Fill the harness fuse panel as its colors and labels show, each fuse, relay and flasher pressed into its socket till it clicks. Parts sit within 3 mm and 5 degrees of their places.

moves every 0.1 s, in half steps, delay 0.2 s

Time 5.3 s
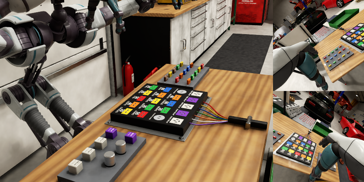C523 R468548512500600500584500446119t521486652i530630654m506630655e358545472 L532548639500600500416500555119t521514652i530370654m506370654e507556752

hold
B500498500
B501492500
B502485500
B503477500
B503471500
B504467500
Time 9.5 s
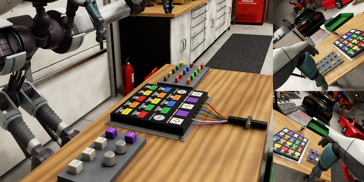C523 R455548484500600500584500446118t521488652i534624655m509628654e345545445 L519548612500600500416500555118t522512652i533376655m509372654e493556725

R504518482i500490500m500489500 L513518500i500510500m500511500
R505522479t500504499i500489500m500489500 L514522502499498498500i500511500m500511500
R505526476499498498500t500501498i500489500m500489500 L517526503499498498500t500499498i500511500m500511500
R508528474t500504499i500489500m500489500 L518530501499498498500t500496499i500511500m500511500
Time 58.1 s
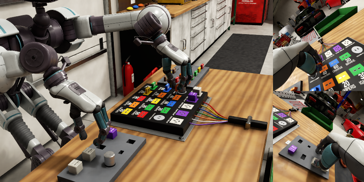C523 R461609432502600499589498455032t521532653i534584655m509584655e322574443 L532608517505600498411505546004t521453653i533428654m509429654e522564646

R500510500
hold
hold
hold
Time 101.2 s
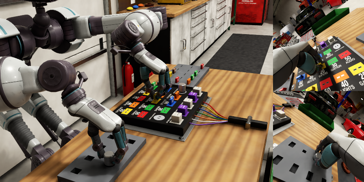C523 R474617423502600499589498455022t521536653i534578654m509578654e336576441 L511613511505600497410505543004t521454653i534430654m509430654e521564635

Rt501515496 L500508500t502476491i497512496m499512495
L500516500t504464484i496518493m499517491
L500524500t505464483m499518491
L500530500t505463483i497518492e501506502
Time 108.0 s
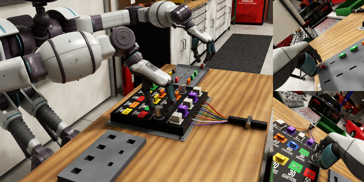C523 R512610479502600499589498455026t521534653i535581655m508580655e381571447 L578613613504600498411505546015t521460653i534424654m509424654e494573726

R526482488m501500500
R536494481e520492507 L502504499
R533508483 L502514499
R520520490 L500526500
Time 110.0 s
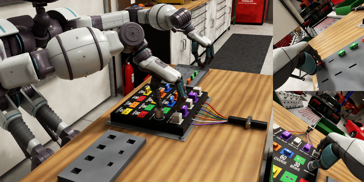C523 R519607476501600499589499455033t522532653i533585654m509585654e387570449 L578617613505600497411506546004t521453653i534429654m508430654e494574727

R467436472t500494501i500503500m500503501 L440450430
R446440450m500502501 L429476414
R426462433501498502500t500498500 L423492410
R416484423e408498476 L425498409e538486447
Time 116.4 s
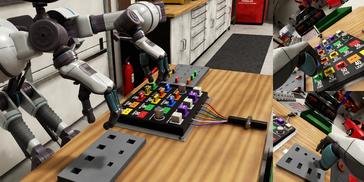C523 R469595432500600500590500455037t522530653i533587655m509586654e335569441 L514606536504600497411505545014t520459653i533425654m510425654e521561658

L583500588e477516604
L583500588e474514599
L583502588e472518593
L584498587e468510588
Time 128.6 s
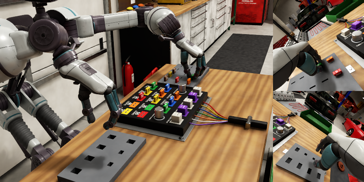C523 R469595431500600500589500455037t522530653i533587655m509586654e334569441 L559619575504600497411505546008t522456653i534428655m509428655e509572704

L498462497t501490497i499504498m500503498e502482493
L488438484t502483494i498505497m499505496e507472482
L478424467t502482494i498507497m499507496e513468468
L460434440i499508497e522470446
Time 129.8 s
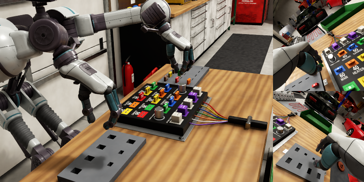C523 R469594431500600500589500455037t522530653i533587655m509586654e334568441 L538602546505600497411505546004t521454653i534430655m508430654e518561676

L435498406e507488395
L434500407e501484394
L435500406e496484391
L437502405e493490393
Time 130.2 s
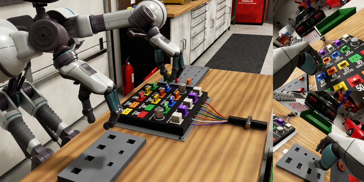C523 R469595431500600500589500455037t522530653i533587655m509586654e335569441 L525603527504600497411505546004t521454653i534430655m508430654e521559655

L438506409e489496394
L444512417e486500404
L453520433e486504421
L470526460
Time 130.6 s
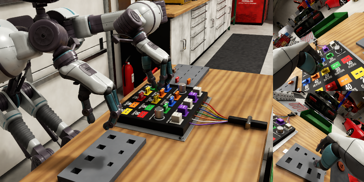C523 R469595431500600500589500455037t522530653i533587655m509586654e335569441 L512603508504600498411505546004t521454653i534430655m508430654e520557633

L487524482
L499518496
L500512500
L500506500
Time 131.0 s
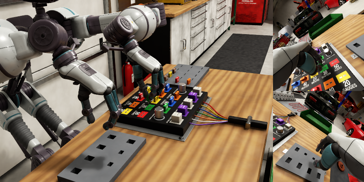C523 R469595431500600500589500455037t522530653i533587655m509586654e335569441 L505608498504600498411505546004t521454653i534430655m508430654e518559622

hold
hold
hold
hold
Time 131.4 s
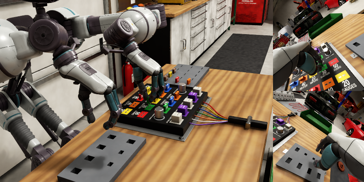C523 R469595431500600500589500455037t522530653i533587655m509586654e335569441 L505609498504600497411505546004t521454653i534430655m508430654e518560622

L502506499500496500500
L502510499500494500500
L502514499500494500500
L500514500
L500514500
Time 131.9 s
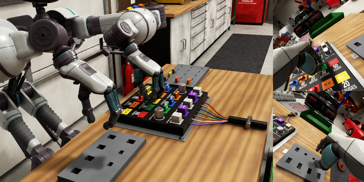C523 R469595431500600500589500455037t522530653i533587655m509586654e335569441 L505610498504600497410505544004t521454653i534430655m508430654e518560621

L500512500
hold
hold
L500504500
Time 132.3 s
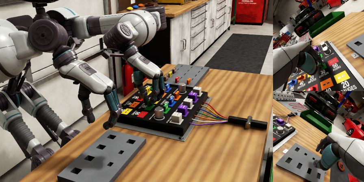C523 R469595431500600500589500455037t522530653i533587655m509586654e335569441 L505612498505600497410505543004t521454653i534431655m508430654e518562621

hold
hold
L500510500t503474490i497514495m500512494
L500518500t505463483i496519492m499518491
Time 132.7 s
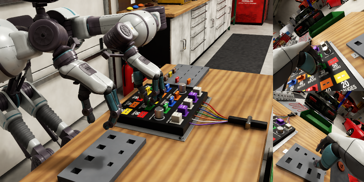C523 R469595431500600500589500455037t522530653i533587655m509586654e335569441 L505613498505600497410505543004t521454653i534431655m508430654e518562621

L500528500t505462482i496520491
L500534500t505462482e500512497
L502534499i495520491e501506502
Li495518492m498518491e501508502
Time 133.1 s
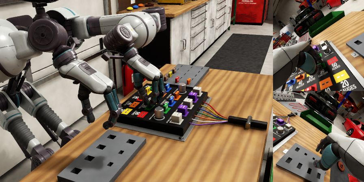C523 R469594432500600500589500455037t522530653i533587655m509586654e335569441 L505615498505600497410506543002t522453653i535431654m509430654e518563621

L502520499
L503506500
L502504499
hold
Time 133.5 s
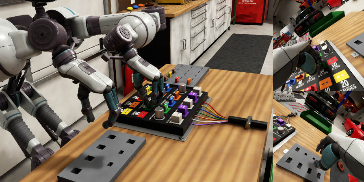C523 R469594432500600500589500455037t522530653i533587655m509586654e334569441 L505614498505600497410506543002t522453653i535431654m511430654e518562621

hold
hold
hold
L502504499t502480493i497509497m498509496
L502502499t500499500i500501500m500501500
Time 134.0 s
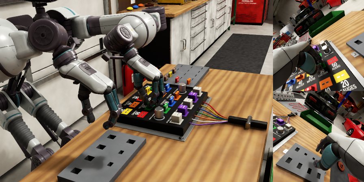C523 R469595431500600500589500455037t522530653i533587655m509586654e334569441 L505614498505600497410505543003t522454653i535431655m511430654e518562621

L502500499t500501500i500499500m500499500
L502496499
L501480502t500500499i500499499m500499499
L507462510t500500499
L525456537t500503500i500494500m500495500e505474541
L546462565500502500500i499495500e513482578
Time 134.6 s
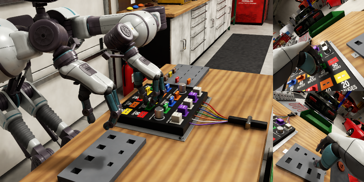C523 R469595431500600500589500455037t522530653i533587655m509586654e334569441 L505612498504600497410505543007t522457653i535430654m511429654e518562621

L563476588m499496501e516496602
L569490596i499499500e513504608
L570498598m499500500e509508613
L569498596500502500500m499500500e503510612
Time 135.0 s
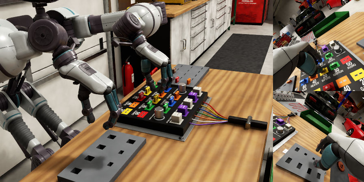C523 R469595431500600500590500455037t522530653i533587655m509586654e334569441 L515605511505600497410506544014t522459653i534425654m510424654e520558634

L567504597t499500500e498512608
L569498596e493508608
L569498596e489512606
L569500596501502502500e485516604
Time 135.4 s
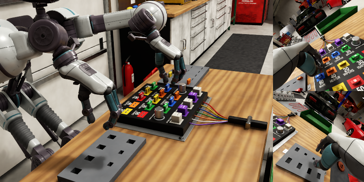C523 R469595431500600500589500455037t522530653i533587655m509586654e335570441 L529605531505600497411506545015t522460653i534425654m509424654e521561657

L569502596e481516601
L567508594e477516597
L560518585500500500500e476516582
L551524569
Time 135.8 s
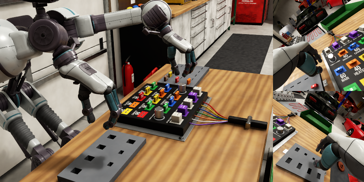C523 R469595431500600500590500455037t522530653i533587655m509586654e335569441 L543605550504600497411505546015t521460653i534425654m509424654e518563678

L532536546
L515534521
L504522502
L500512500
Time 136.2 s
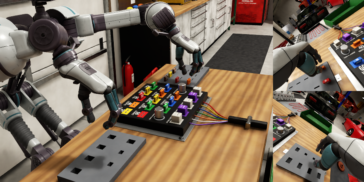C523 R469595432500600500589500455037t522530653i533587655m509586654e334568441 L552611563504600497411505546015t521460653i534425654m509424654e514567692

hold
hold
L500500500
hold
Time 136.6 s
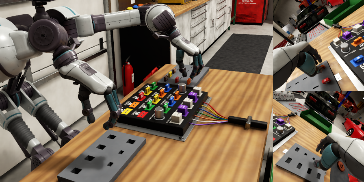C523 R469595431500600500589500455037t522530653i533587655m509586654e334568441 L552613563505600497411505546015t521460653i534425654m509424654e514568693

L500502497500502500500
L500500500
hold
hold
hold
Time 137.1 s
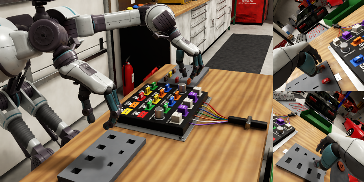C523 R469595431500600500589500455037t522530653i533587655m509586654e334568441 L552613563505600497412505546015t521460653i534425654m509424654e514568693

L500514500
L499526498500498500500
L500530500
L502522499t500498500m500502500
L500514500t500495500i499504500m500505500
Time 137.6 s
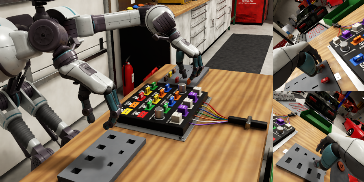C523 R469595431500600500589500455037t522530653i533587655m509586654e334568441 L552616563504600497411505546015t521460653i534425654m509424654e514570693

L499508498t500495500
Lt500495500i500504500m500505500
L500498500t500495500i500504500m500505500
L500482500t500497499i500501500m500501499
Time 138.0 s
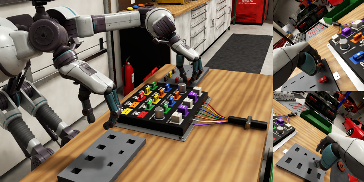C523 R469595431500600500589500455037t522530653i533587655m509586654e334568441 L552619563505600497411505545008t521456653i533427654m509428655e514571693

L498464497t501491497i499503499m499503498
L484440485t502485494i499505497m499506496e504470485
L467432469t502484494i499507497m499507496
L445440446t502484495i499508498m500508497
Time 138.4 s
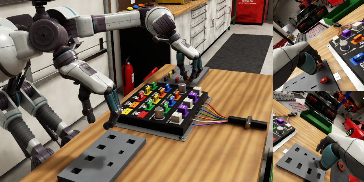C523 R469595431500600500589500455037t522530653i533587655m509586654e334568441 L552615563505600497411506546006t521455653i534428655m509429654e514570693

L427470432i498508498e520478430
L419488421e522480422
L419496421e520482416
L419498421e518488410
